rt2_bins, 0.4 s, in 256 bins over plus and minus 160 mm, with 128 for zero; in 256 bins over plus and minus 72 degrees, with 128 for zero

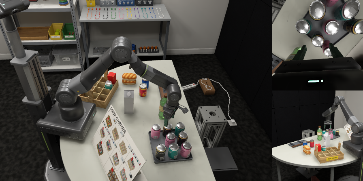R 665 64 156, 0 0 -100, -37 -93 0, 75. Base. Camera 649 -879 1184, -15 74 -65, 98 22 2

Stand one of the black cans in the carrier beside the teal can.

0 128 128 121 128 128 128 80 128 128 128
